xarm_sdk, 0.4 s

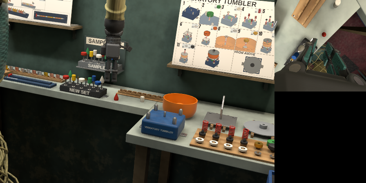R 606 -69 104, -1 1 -100, -37 -93 0, 30. Camera -31 -1448 520, 47 83 -30, 88 -47 8
arm.set_servo_cartesian([606.1, -69.5, 103.6, -179.9, 0.7, -22.0])
arm.set_gripper_position(231)

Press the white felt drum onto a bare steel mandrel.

arm.set_servo_cartesian([686.3, -115.6, 74.3, -180.0, 0.2, -6.5])
